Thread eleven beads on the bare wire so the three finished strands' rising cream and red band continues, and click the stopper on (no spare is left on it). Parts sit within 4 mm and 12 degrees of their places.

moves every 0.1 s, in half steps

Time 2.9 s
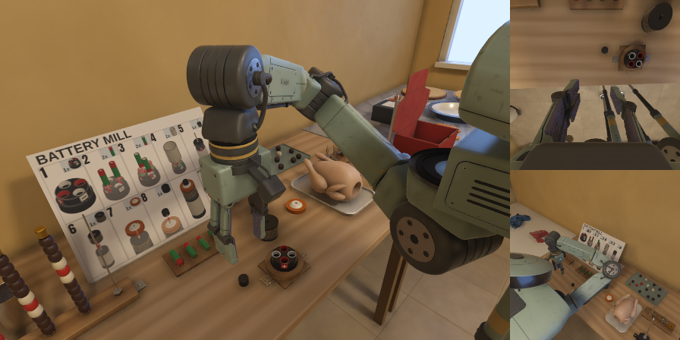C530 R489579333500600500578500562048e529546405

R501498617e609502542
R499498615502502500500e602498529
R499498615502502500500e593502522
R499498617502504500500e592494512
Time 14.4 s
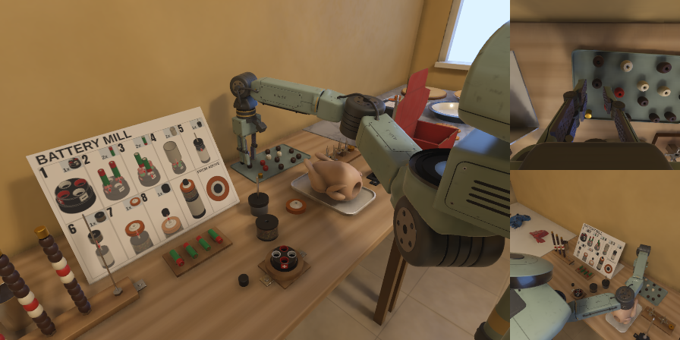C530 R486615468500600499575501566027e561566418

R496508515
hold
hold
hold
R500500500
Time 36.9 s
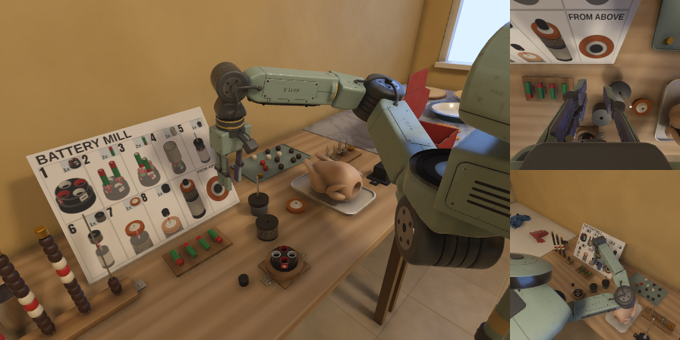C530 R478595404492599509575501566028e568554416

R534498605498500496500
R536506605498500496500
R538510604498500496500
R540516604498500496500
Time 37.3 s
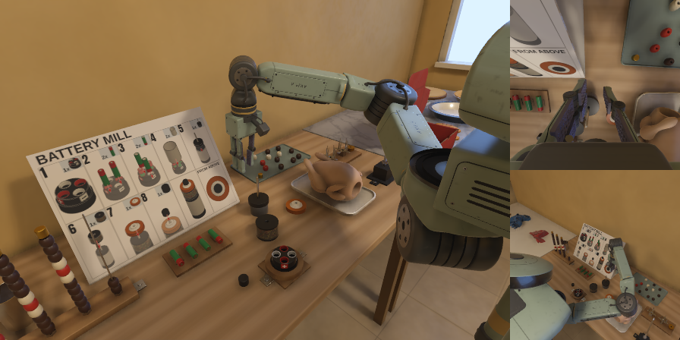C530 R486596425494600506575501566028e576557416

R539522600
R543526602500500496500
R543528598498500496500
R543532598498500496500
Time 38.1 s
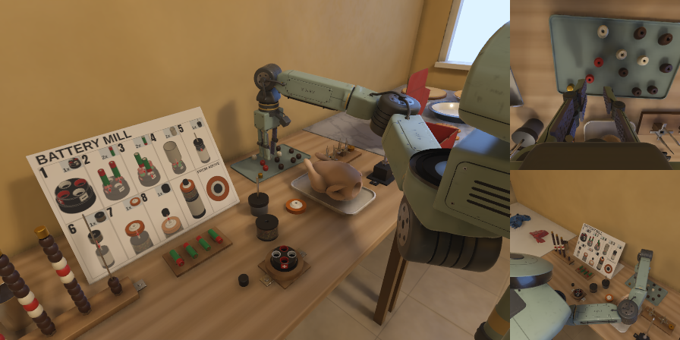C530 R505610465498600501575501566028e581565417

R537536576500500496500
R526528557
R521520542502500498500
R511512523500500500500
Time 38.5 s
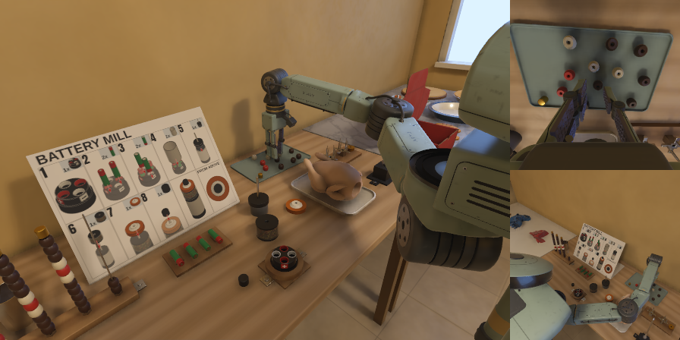C530 R511615476500600500575500566028e578568418

R505506511
R500502504
hold
hold
R500506500
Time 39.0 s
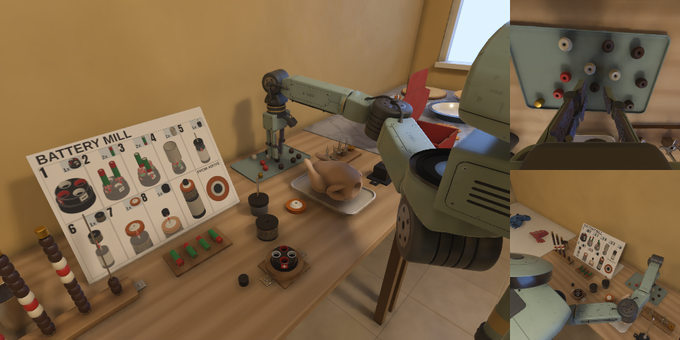C530 R511616477500600500575500566028e578568418

R500514500
R500522500
R500526500
R500522500
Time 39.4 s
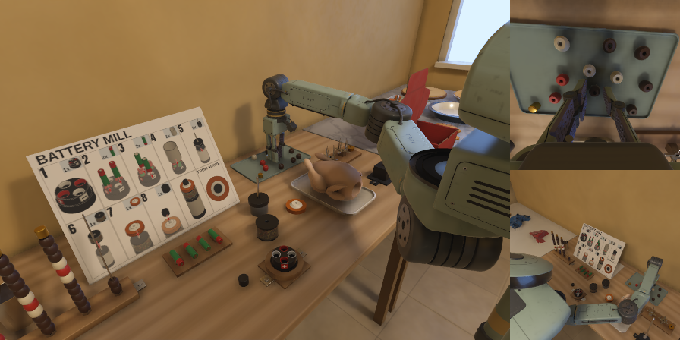C530 R511620477500600500575500566028e578570418

R500514500
hold
hold
R500500500500500500487
hold
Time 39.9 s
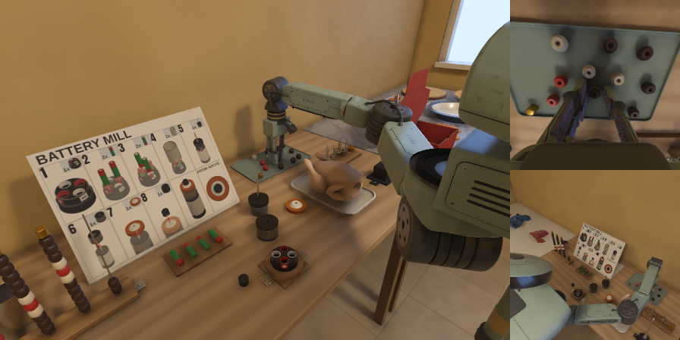C530 R511621477500600500575500566028e579571418

hold
hold
R500498500
R500486500
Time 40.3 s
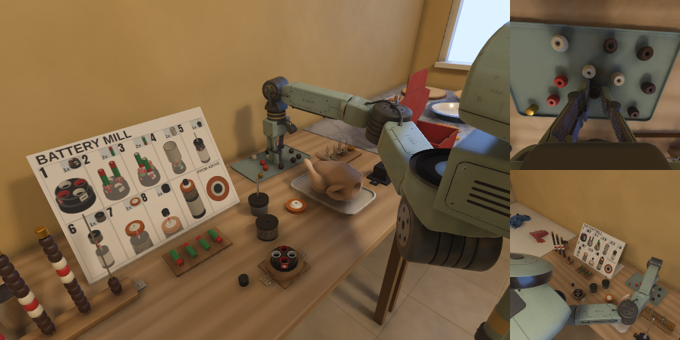C530 R511621477500600500575500566018e579571418

R498472498
R490448485
R480430468
R466422447
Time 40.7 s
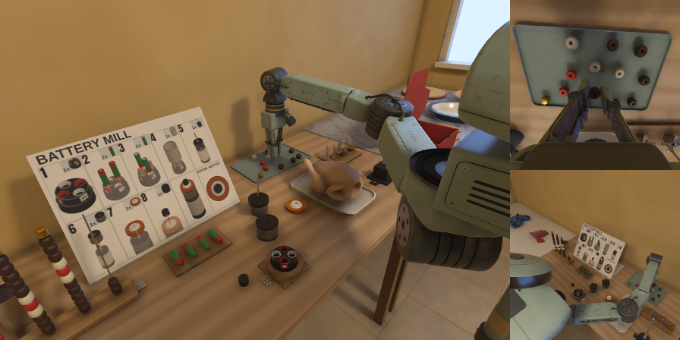C530 R509612474500600500575500566018e578566417

R456428432
R451434423502500500500
R447438417502500502500e491450491
R446444415e487450489
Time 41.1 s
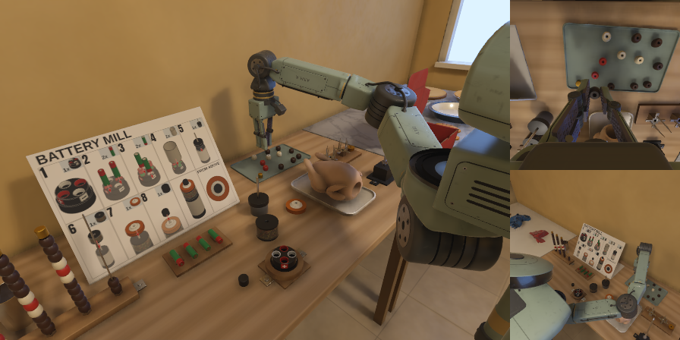C530 R499597459499600502575499566018e577557416

R446448415500500502500e483458490
R444450414
R444452416500500502500
R444454412500500502500
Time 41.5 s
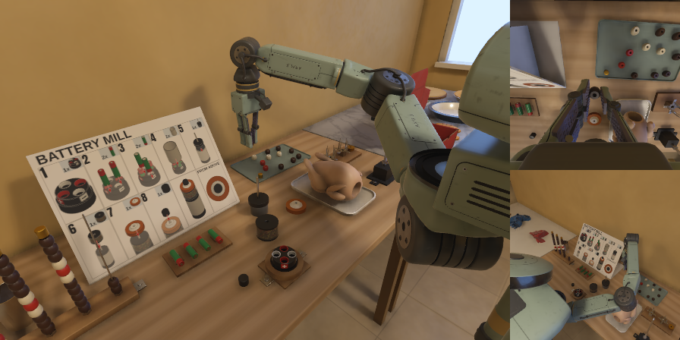C530 R488587442498600503575499566018e572550414

R444456412500500502500
R442458410500500502500
R441458408
R442462410500500502500
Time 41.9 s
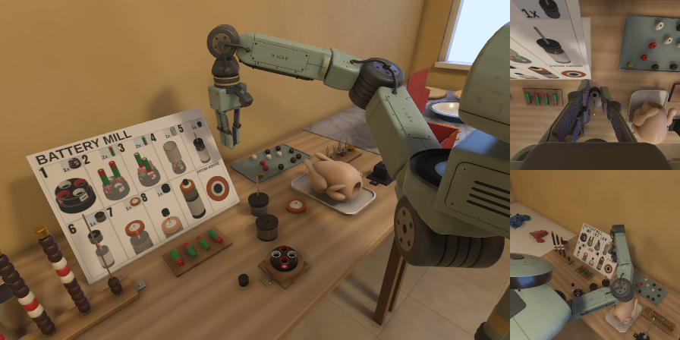C530 R476578423497600504575500566018e563543412

R442464410500500502500e444482488
R442466410502500502500e440482485
R439466406
R441470406502500502500
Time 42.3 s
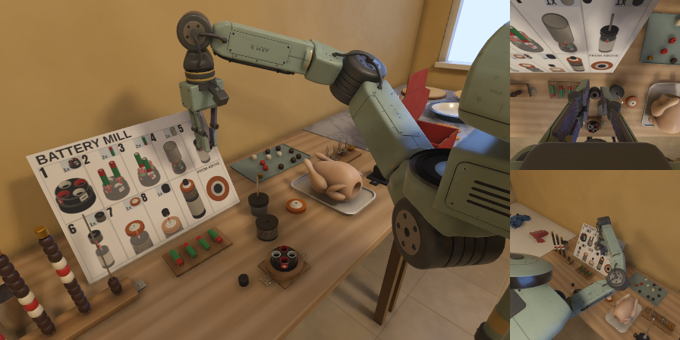C530 R463571404496600505575499566018e551539409

R441472406
R439476406500500504500
R439478406
R439480404500500502500
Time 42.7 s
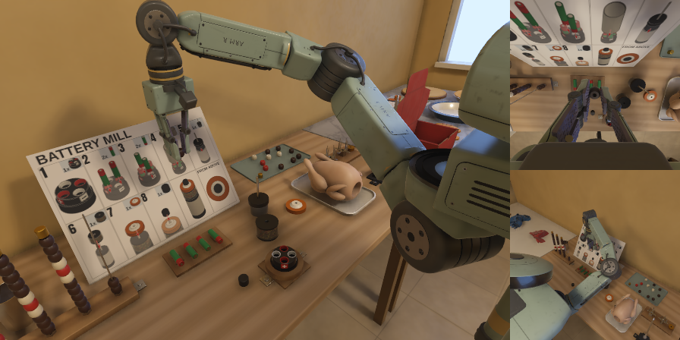C530 R451565385495600506575500566018e537534402

R439480404502500502500
R439484404
R437486402502500504500e424494446
R437488402
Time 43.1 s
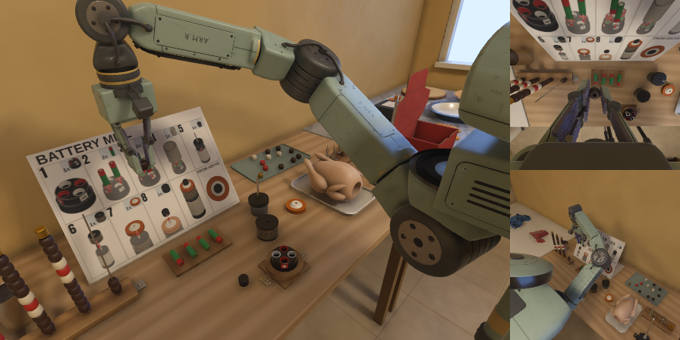C530 R437562365494600508575499566018e520531391

R439492406
R444492412502500504500
R449494419
R461496436
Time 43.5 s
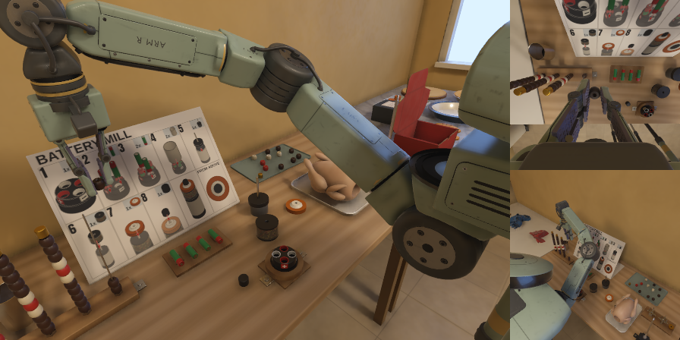C530 R426560347493599509575499566018e507530378

R471498453
R483500476
R491500489
R496500496
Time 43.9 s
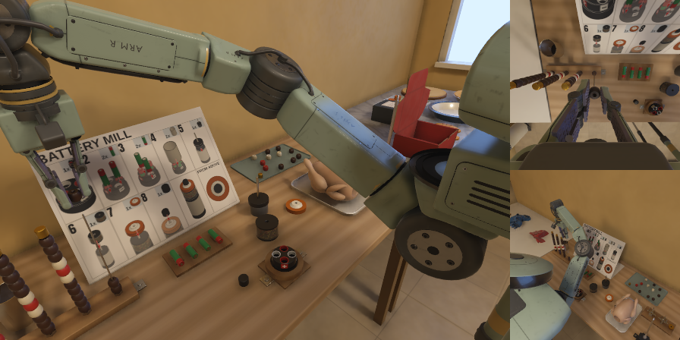C530 R421560340493599509575500566018e502531372

hold
hold
hold
R500512502496498496500
R500526502491498493500
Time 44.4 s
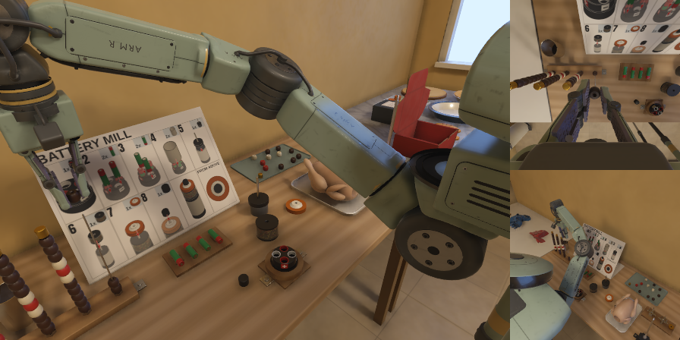C530 R421560340493599508575500566018e501531372

R498536504487500489500
R498538502487500489500
R500536502491500493500
R500534500500500498500
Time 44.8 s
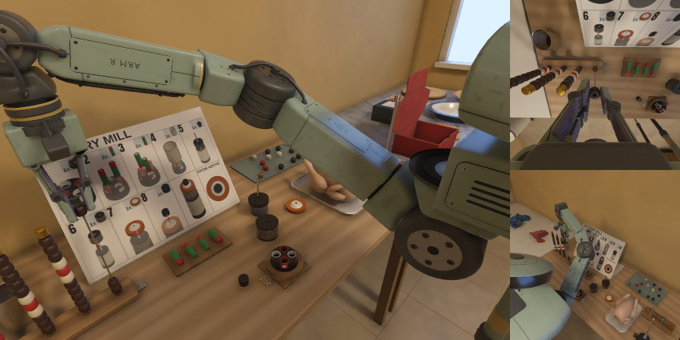C530 R421568341499600500575500566018e500536375

R502544500509500507500
R502558498516500514500
R504566498522500520500
R504566498527500523500e511518529
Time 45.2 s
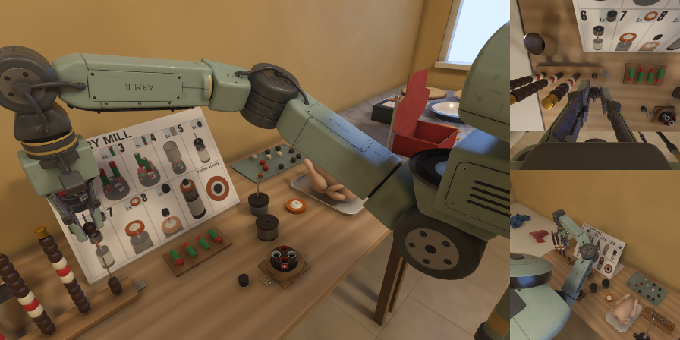C530 R421579340491599510575500566018e502538379

R504566496529500525500e507522525
R502568496527500525500e500530522
R502568498525500523500e496532517
R502570498520500520500e493532513
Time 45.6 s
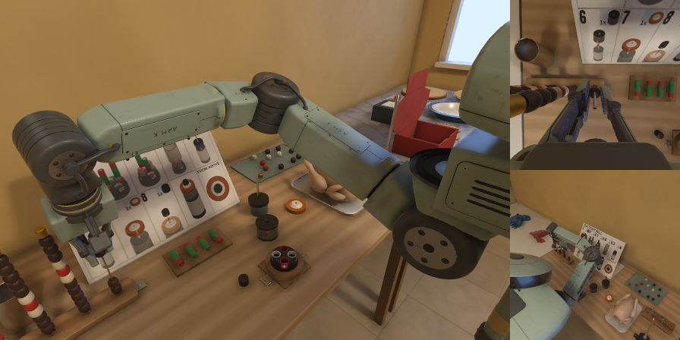C530 R422593340474592529575500566018e502544384

R500572500513500513500
R500570500
R500552500
R502534498498500500510
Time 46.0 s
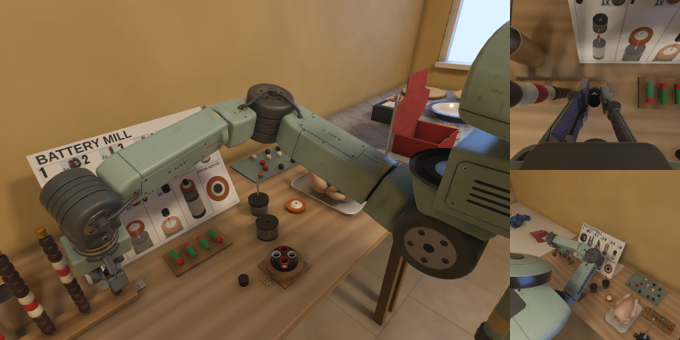C530 R422607340469588535575500566018e501549385

R500516498
hold
hold
hold
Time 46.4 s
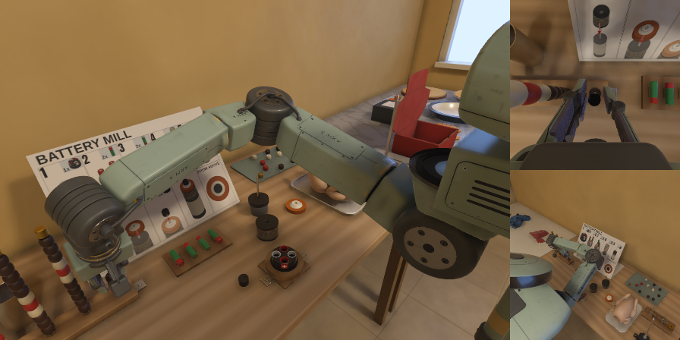C530 R422609339469589535575500566028e501550386

hold
R509494493498500496500
R518488482493500493500
R534476466487500487500
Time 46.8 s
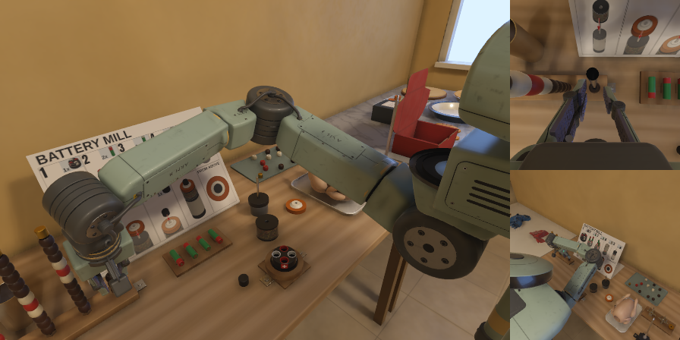C530 R424607337472591532575500566028e501549386

R550468458480500482500
R566464477480500480500
R575468508482500482500
R577474544487500487500
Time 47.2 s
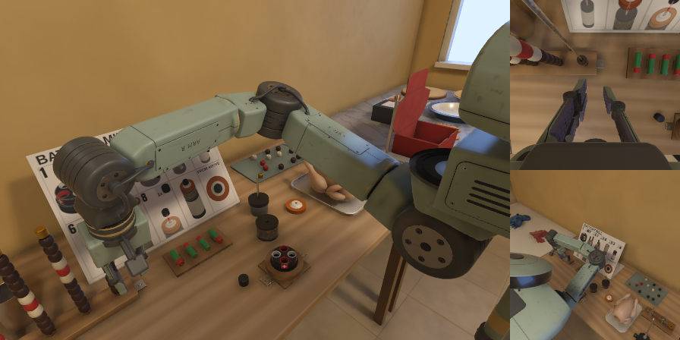C530 R438600334483597519575500566028e505548389

R574482572491500491500
R566490591
R559496596495502494500e586518565
R557498600e589524561
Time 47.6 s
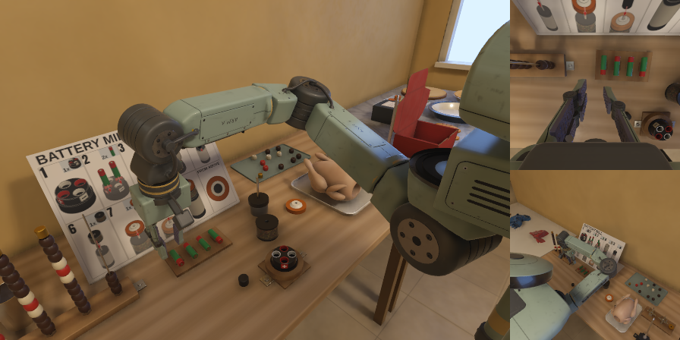C530 R451598352486598514575501566028e522550403

R555496601497500494500
R554494603497500494500
R550492603496500496500
R547492599498500496500
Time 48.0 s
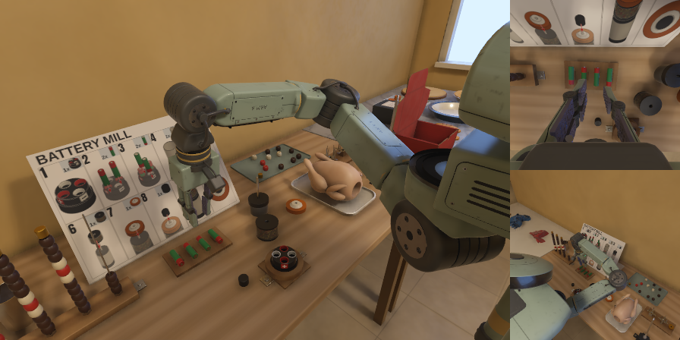C530 R462597373488599512575501566028e541554413

R547490601497500494500e585498519
R545490602e588482510
R545494602498500496500e581490507
R547502601498500496500
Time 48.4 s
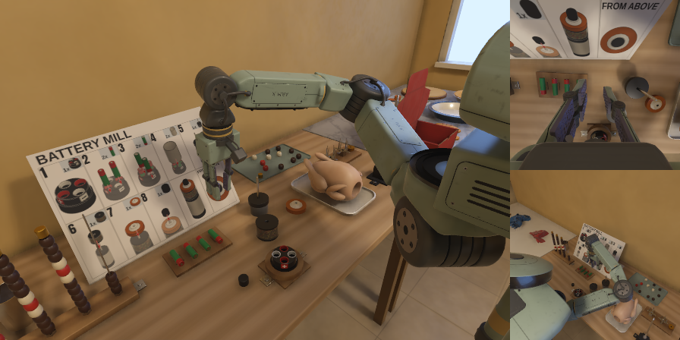C530 R472595393491599510575500566028e560553416

R549512599496500496500
R551518599498502496500
R553522597498502496500e568498496
R553526595498500496500e564492493
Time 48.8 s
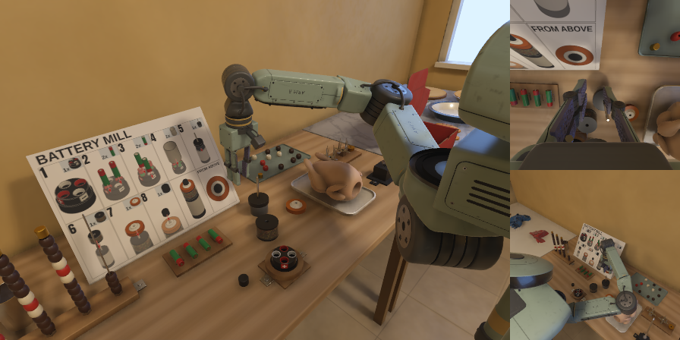C530 R483599414494600507575500566028e574557416

R553526593498500496500
R555528595498500496500
R555528597498500496500
R555530595498500496500
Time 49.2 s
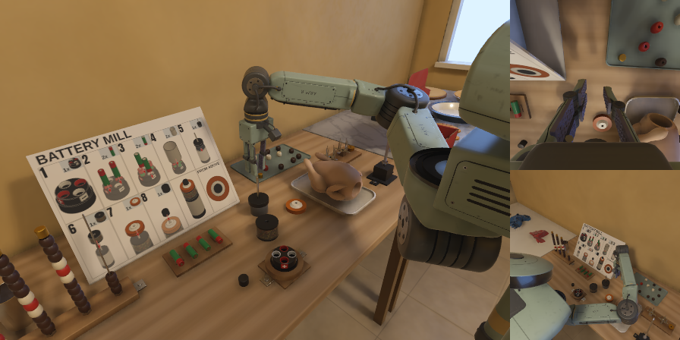C530 R495605433496600504575500566028e584560415

R555532595498500496500
R555532593498500496500
R554530589498500496500
R549528583498500496500
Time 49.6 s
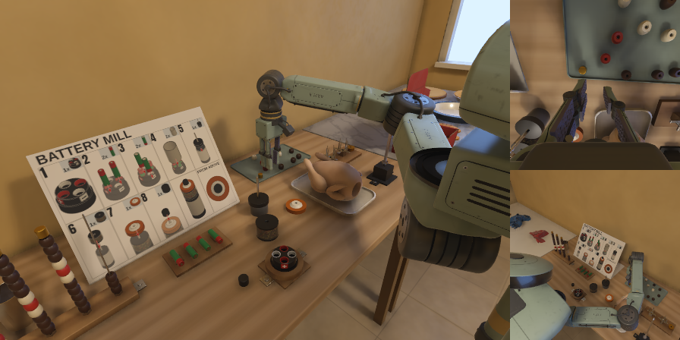C530 R506611452498600501575500566028e589565415

R545526578
R535522561500500498500
R525516542500500498500
R515508525
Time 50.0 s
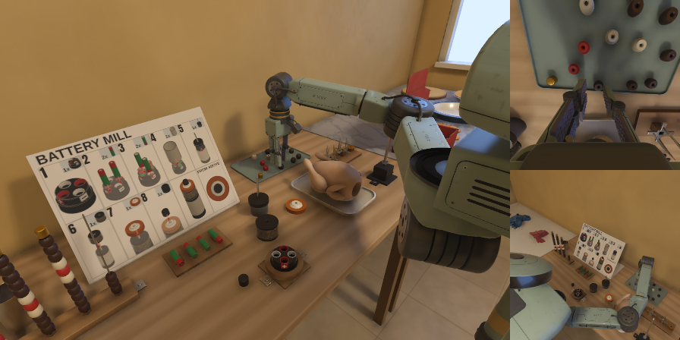C530 R513615463500600500575500566028e589567415

R508504513
hold
hold
hold
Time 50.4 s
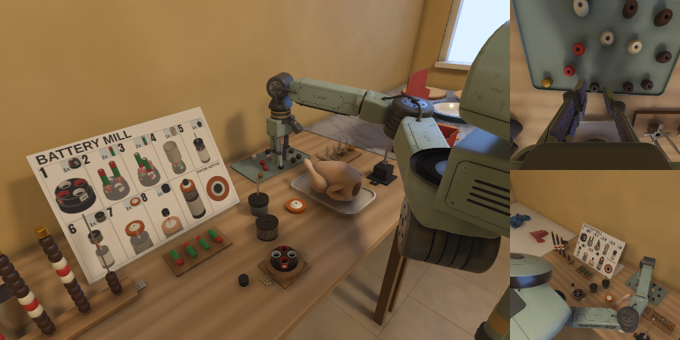C530 R514616464500600500575500566028e589567415

R500506500
R500512500
R500520500
R500522500
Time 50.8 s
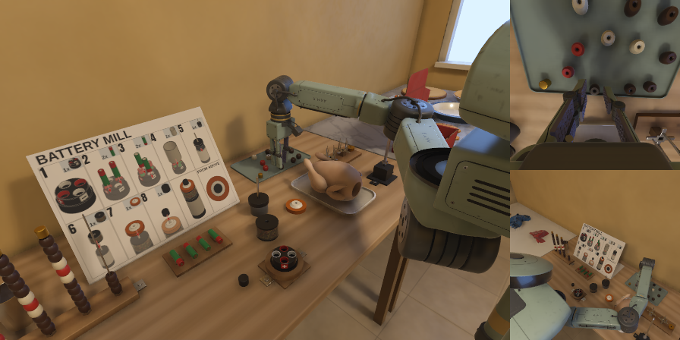C530 R514618464500600500575500566028e589568415

R500520500
R500512500
R500506500
hold
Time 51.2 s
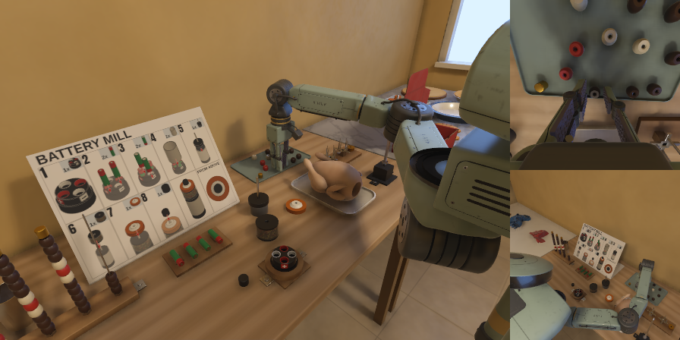C530 R514621464500600500575500566028e590570415

hold
R500500500500500500487
hold
hold
hold
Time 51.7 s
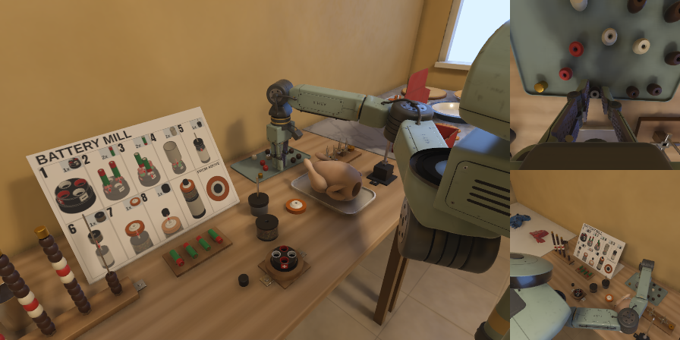C530 R514621464500600500575500566018e590570415

hold
hold
R500492500
R500480500
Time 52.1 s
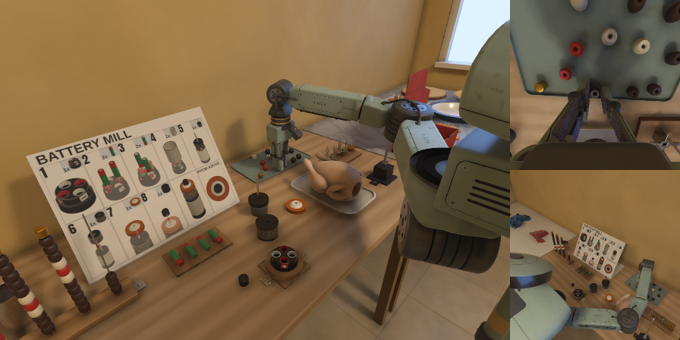C530 R514620464500600500575500566018e590570415

R493462491
R481444474
R465434454
R450436433
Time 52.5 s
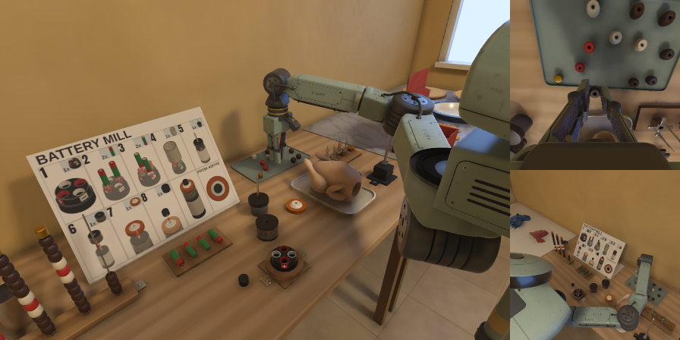C530 R510610459500600501575500566018e588564415

R443448420500500500500
R438458416500500502500
R436464415502500502500
R436466411
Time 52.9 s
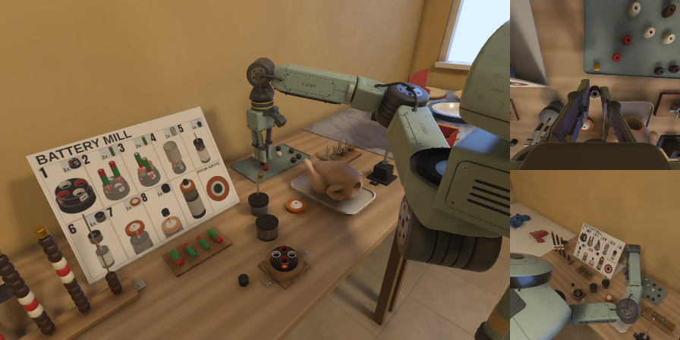C530 R497600442499600502575500566018e582558415

R436468411500500502500
R436468411500500502500
R436468411500500502500
R436466413500500502500
